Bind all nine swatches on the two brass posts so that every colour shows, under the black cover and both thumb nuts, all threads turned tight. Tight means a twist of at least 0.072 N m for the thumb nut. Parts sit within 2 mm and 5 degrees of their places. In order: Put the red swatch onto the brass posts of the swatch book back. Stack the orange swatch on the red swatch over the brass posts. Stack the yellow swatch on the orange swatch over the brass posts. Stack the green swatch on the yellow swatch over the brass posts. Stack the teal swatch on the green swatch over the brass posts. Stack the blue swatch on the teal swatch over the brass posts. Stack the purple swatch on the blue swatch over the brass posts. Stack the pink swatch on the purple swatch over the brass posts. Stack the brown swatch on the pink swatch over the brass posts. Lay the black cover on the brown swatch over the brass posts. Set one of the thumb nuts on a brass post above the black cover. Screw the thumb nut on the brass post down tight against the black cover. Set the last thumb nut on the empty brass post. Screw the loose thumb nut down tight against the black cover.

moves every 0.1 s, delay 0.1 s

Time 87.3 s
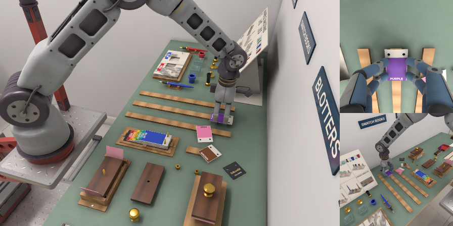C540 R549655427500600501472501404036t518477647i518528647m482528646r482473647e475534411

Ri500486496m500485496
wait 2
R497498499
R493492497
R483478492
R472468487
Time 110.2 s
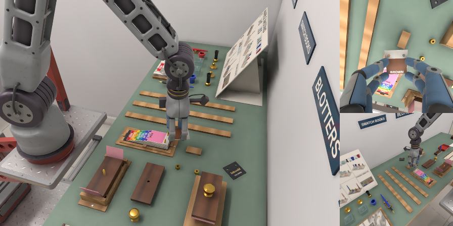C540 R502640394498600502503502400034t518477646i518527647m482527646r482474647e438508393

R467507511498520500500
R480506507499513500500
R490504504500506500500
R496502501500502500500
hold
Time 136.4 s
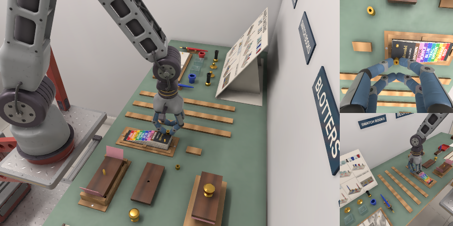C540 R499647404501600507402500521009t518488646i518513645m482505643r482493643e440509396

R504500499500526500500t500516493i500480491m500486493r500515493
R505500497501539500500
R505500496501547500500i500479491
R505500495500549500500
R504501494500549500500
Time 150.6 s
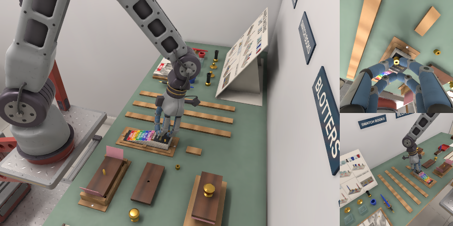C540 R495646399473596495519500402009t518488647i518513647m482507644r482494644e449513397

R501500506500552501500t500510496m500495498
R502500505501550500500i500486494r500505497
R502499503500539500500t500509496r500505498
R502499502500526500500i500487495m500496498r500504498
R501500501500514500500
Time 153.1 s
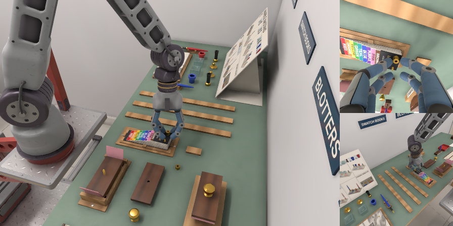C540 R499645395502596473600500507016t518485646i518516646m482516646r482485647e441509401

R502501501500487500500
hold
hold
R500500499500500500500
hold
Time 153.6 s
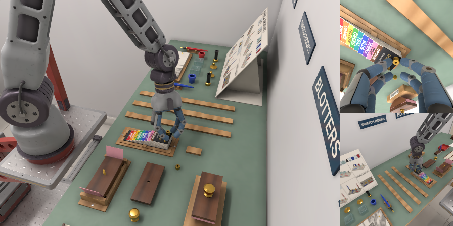C540 R500646396508596474595500531016t518485646i518516646m482516646r482484647e439509401

Rt500501500i500499500m500499500r500502500
R499500500500502500500t500504500i500496500m500496500r500505500
R499500500500504500500
R498500500500511500500t500504500i500495500m500496500r500504500
R498500499500521500500t500503499i500496499m500497499r500503499
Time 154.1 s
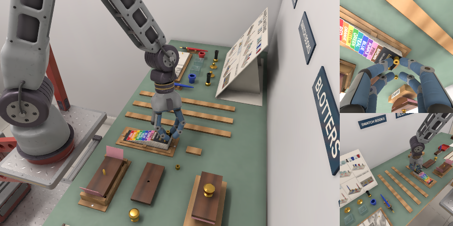C540 R499646395507596473596500527012t518487647i518514647m482513646r482488647e439509401

R496500499500536500500t500508496i500487494m500490495r500511495
R495500500501548500500t500514493i500480490m500483491r500518490
R494500502501553500500m500485493r500516492
R495500503500554500500i500481491
R496500504500554501500t500514493i500479490m500486493r500514493
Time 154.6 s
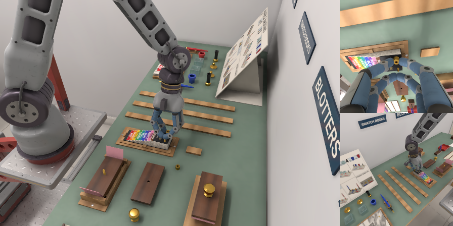C540 R496646396487596476587500450008t518488646i518513646m482506643r482495643e444511401

R496500504501554501500
R497500505500554500500
R498500506500554500500
R500500506500554500500
R501499505501554500500
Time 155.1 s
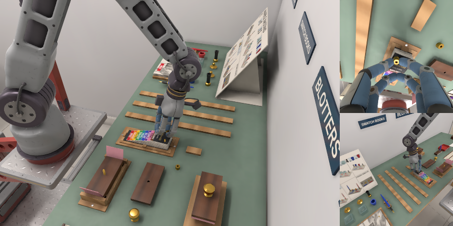C540 R494646399472596499503500400008t518489646i518513646m482506643r482495643e449513397

R502500505501554500500
R503500505500554500500
R504500505500554500500
R504499503500552500500
R504499502500541500500
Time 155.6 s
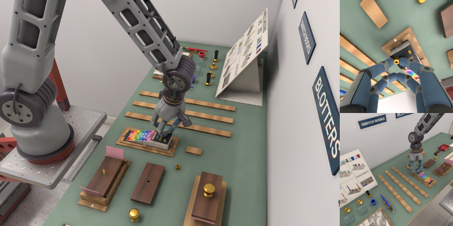C540 R496646403485596523416500445008t518489646i518513646m482506643r482495643e447512392

R503500501501528500500
R501500500500514500500
R500499500500504500500
hold
R500500500
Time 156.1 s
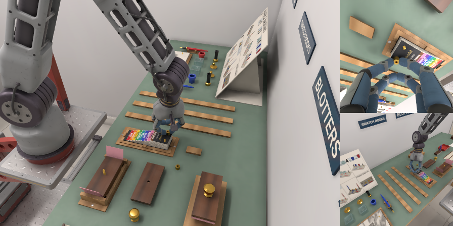C540 R498646403494596527402500478008t518488646i518513646m482506643r482495643e443510391

Rt500512495i500482492m500488495r500512494
R500500500500499500500t500505498i500492497m500495498r500505498
R500499500500497500500t500499500i500500501m500501500r500499500
R499497499500490500500i500501500
R498495499500481500500
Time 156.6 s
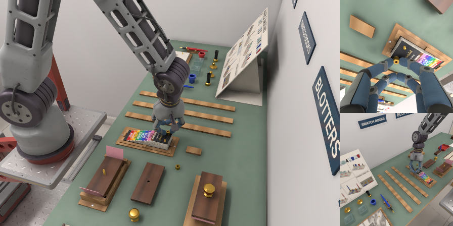C540 R497645403493596527403500474011t518487646i518514647m482507644r482494644e443510390

R496496499499467500500t500500499i500501499m500501500r500499500
R495499498499454500500t500499500
R496500496500447500500i500501500m500501500r500499500
R497500495500446500500m500504501r500495501
R497500495500446500500t500499500m500505502r500493502
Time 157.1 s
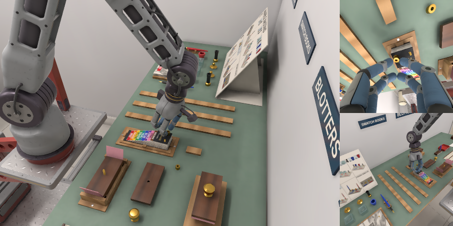C540 R495644401476596514448500415013t518486646i518515646m482509644r482493644e447512393

R499500494500446500500i500501500m500505502
R500500494499446500500m500504502r500495502
R501500494499446499500t500499501
R502500495500446499500
R503500495500446500500
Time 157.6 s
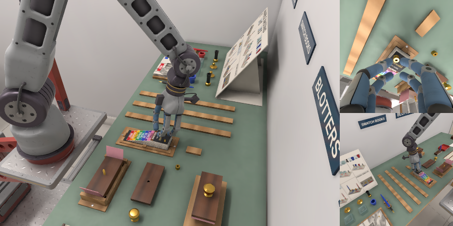C540 R495644397476596487546500411015t518485647i518516646m482515646r482485647e448512398

R504501496499446500500m500501500
R505501497499446500500
R506502498500446500500
R506504499500447500500
R504503500500457500500
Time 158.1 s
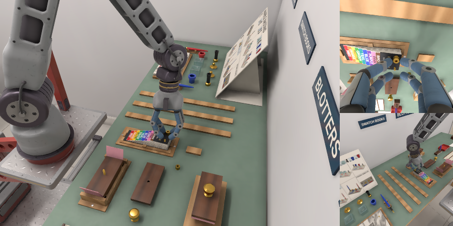C540 R498645395498596473600500493016t518484647i518516646m482516646r482485647e442510402

R503502500500470500500
R502500500500484499500
R500500500500494499500
R500500500500499500500
hold
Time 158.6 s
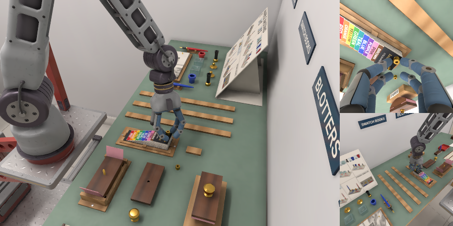C540 R500646395509596474595500532016t518484647i518516646m482516646r482485647e439508401

Rt500502500m500499500r500501500
R500500500500502500500t500506500i500497501m500496500r500505500
R500500500500503500500i500496501m500495500
R499500500500510500500t500501500i500496500m500495500
R498500500500518500500t500504498i500496498m500498499r500503498
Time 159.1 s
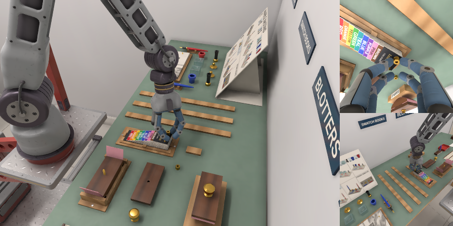C540 R499646395508596474596500528011t518488648i518515647m482512647r482488647e439509401

R497500500500531500500t500509496i500490495m500492496r500509496
R495500500500544500500t500513495i500485494m500488494r500513494
R494500501501551500500i500485494
R494500502501552500500
R496500503500552501500t500510496i500486494m500493497r500507497
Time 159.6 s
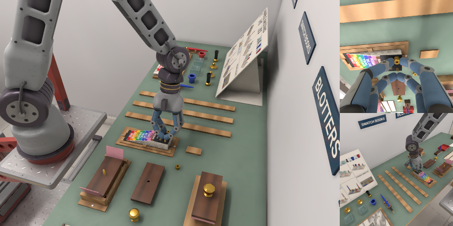C540 R496646396489596475590500457009t518489647i518514647m482507644r482495644e444511401

R497500504500552501500t500509496i500487495m500494498r500506498
R497500505501552500500t500508496i500488495m500495498r500505498
R498500505501552500500
R499500505500552500500t500508497i500489496m500496498r500504498
R500499505500551500500i500488496m500495498r500505498
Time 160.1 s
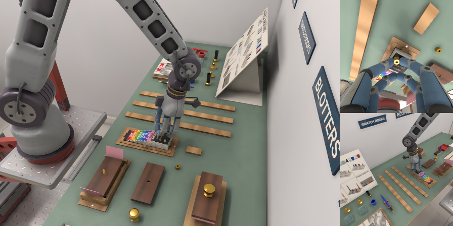C540 R494646399473596496514500401009t518489647i518514646m482507644r482495644e449513398

R501499506500551500500t500509496i500488495
R502500505501551500500
R502500504501542500500
R502500502500529500500t501508497i500489496m500496498r500504498
R501500501500516500500
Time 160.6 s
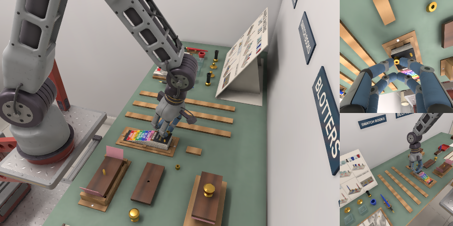C540 R495646402480596519433500426009t518489647i518514646m482507644r482495644e448512392

Ri500488496m500495498r500505498
hold
hold
R500499500500498500500t500506498i500493498m500497499r500503499
R500499500500496500500t500501500i500499500m500499500r500501500
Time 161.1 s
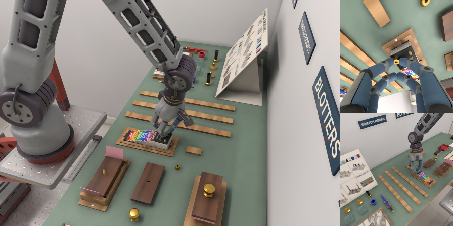C540 R496646402481596520427500432009t519488647i518513647m482507644r482495644e447512392

R499497499500489500500t500499500i500501500m500501500r500499500
R498495498500480500500
R498496497499466500500t500499499i500501499m500501499r500499499
R498499495499454500500m500501500r500499500
R498500495500449500500t500497500i500503500m500503500r500497500
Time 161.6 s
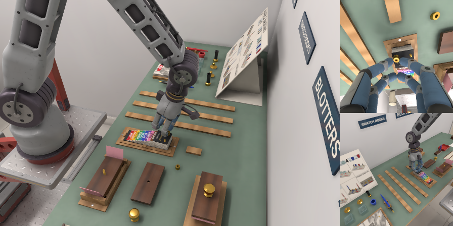C540 R495644401475596511460500408012t519487647i518515647m482509644r482493644e447512393

R499500494500448500500t500497500i500502500m500504501r500494501
R501500494499448500500t500498500i500501500m500505502r500493502
R502500494499448500500i500499500m500504502
R502500495500448500500m500503501r500496501
R503500496500448500500
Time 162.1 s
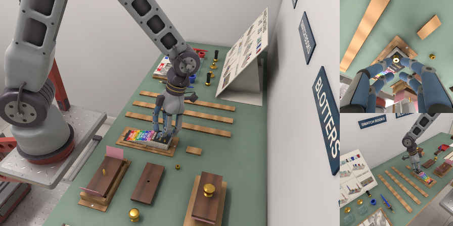C540 R495644397477596485554500416017t519484647i518516647m482514646r482486646e448512399

R504501497500448499500
R505502497500449499500m500501500
R506503498499449500500
R506503500499450500500
R504502501500461500500
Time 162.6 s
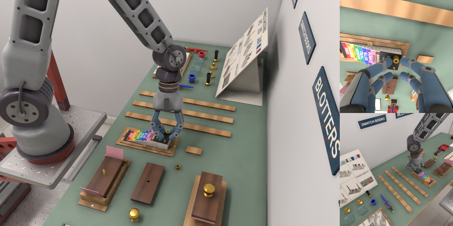C540 R498645395499596472600500498016t519484647i518516647m482515646r482484646e442510401

R502501500500474500500
R501501500500487499500
hold
R500500500500499500500
hold
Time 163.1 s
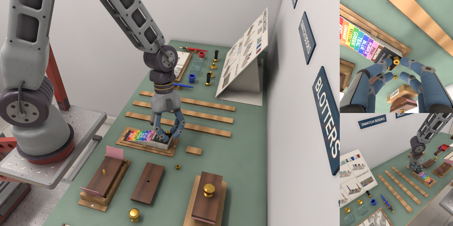C540 R500646395509596474595500531016t519484647i518516647m482516646r482484646e439508401

hold
R500500500500502500500t500503500i500498500m500499500r500501500
R500500500500505500500t500506500i500495500m500496500r500504500
R499500500500512500500
R498500500500521500500t500501500i500499500m500496501r500504501
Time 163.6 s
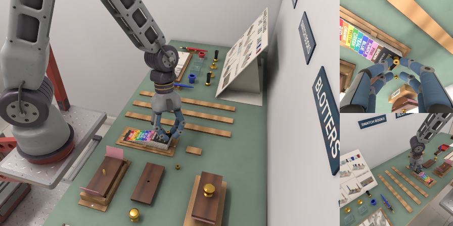C540 R499646395508596473596500526011t519487647i518514647m482514646r482486646e439509401

R496500500501536500500t500505498i500494498m500497499r500503499
R495501500501548500500t500510495i500486494m500490495r500510495
R495501501500553501500t500514493i500481491m500485492r500515492
R495500503500554501500t500512495i500483493m500489495r500511495
R495500503500554500500t500512495
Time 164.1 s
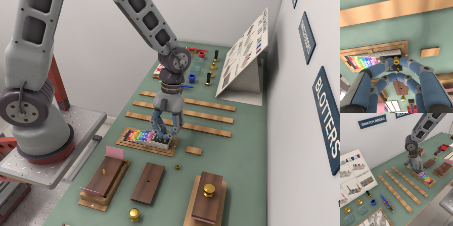C540 R496646396486596476587500450009t519488646i518513646m482506643r482494643e445511401

R496500504501554500500i500482492m500491496r500509496
R497500505501554500500
R498500506500554500500
R500500506500554501500
R501500505501554501500i500483493m500492496r500508496
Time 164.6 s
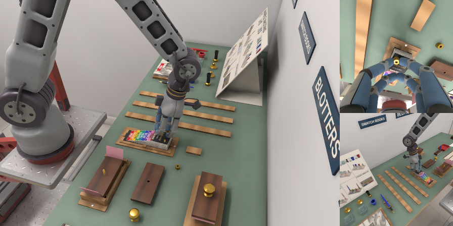C540 R494646399473596499503500400009t519488647i518513646m482506644r482494644e449513397

R502500505501554500500
R502499505500554500500
R504500504500554500500
R504500503500552500500
R504500502500541500500
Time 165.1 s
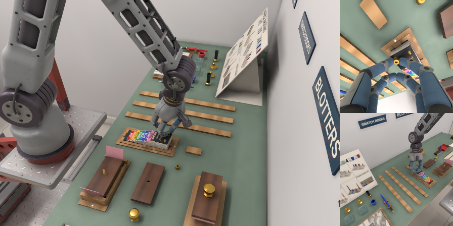C540 R496646403485596523416500445009t519488647i518513646m482506644r482494644e447512392

R503500501500528500500
R501500500500514500500
hold
R500500500t500512495i500485493m500493497r500507497
hold
Rt500509496i500488495m500495497r500505497
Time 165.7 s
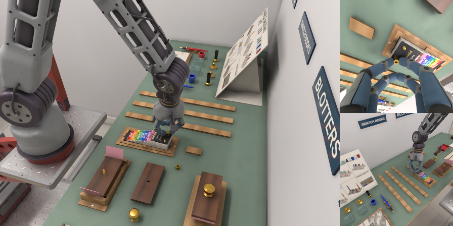C540 R498646403494596527402500478009t519488647i518513646m482506644r482494644e443510390

R500500500500499500500t500503499i500496499m500498499r500502499
R499499500500496500500t500499500i500501500m500501500r500499500
R499497500500488500500
R498495499500478500500t500499500i500501500m500501500r500499500
R496496498500464500500m500501500r500499500
R495498497500452500500t500498500i500502500m500502500r500498500
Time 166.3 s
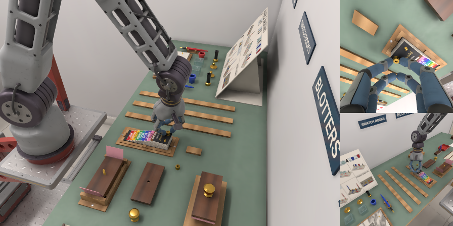C540 R497645403489596525408500461013t519486647i518515647m482507644r482492644e444510391

R496500496500447500500i500501500
R497500496499447500500m500504501r500496501
R498500495499446500500m500505502r500495502
R499500494500446500500m500505502r500495502
R500501494500446500500m500504502r500496502
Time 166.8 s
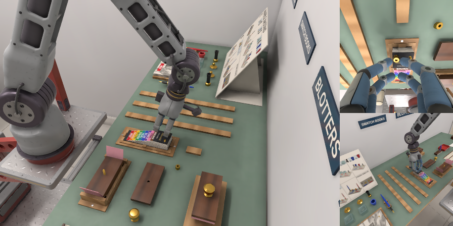C540 R494644400473596505480500402015t519484647i518516647m482511645r482489645e448512395

R502500494500446499500
R503500495500446499500
R503500496499446500500m500501500
R505501496499446500500r500499500
R506501497500446500500
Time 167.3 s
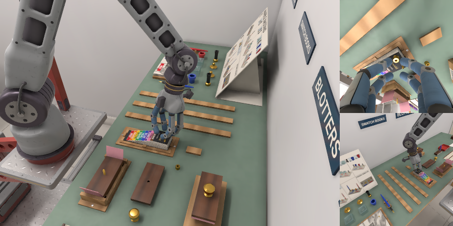C540 R496644396481596480573500432015t519484647i518516647m482515647r482485647e446512400

R506503498500446500500
R505503500499449499500
R504503501500460499500
R502501501500472500500
R501500500500486500500
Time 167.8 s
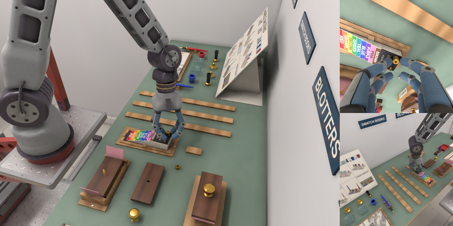C540 R499646395505596473598500519016t519484647i518516647m482516646r482484647e440509401

R500500500500496500500
hold
hold
R500500500500502500500t500503499i500498500m500499500r500502500
R500500500500504500500t500506499i500494500m500495500r500505500
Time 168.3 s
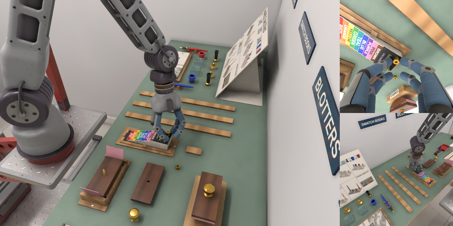C540 R500646395509596474595500531016t519484647i518516647m482516646r482484647e439509401

R499500500500511500500
R497500500500521500500t499500500i500499500r500504500
R496500500500534500500t500506497i500491496m500494497r500507497
R495500500500546500500t500511494i500483491m500487493r500513493
R495501501501551500500t500514494i500480490m500485492r500515492
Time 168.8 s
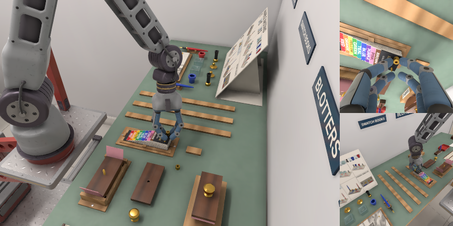C540 R498646395500596472600500500011t518487647i518514647m482510646r482490646e442510402

R495500502501552500500i500480491r500512494
R495500503500552501500t500515493i500478489m500487493r500513493
R496500504500552501500m500486493r500514493
R497500505501552500500
R498500505501551500500
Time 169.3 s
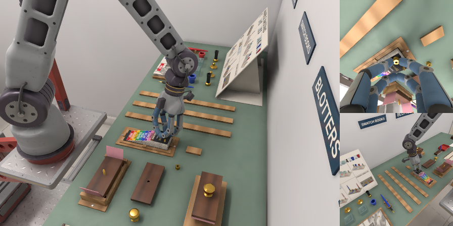C540 R495646397477596484555500417008t518488646i518512646m482506643r482495643e448513400

R499500505500551500500
R500499506500552500500
R501499506501552500500
R503500504501550500500
R503500503500539500500
